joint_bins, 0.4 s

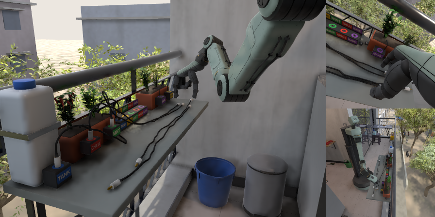R joints 41 43 76 31 -103 -40, 641 -328 79, -11 12 -99, 97 25 -8, 49, tips 19 9 149, 19 103 150, 8 53 90, -13 48 80. Torso joints 536. Base. Camera -155 613 371, 68 -68 -28, -70 -71 0

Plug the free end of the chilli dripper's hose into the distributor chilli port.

129 132 111 123 139 78 109 128 128 128 128 128 128 128 128 128 128 128 128 128 128 128 128
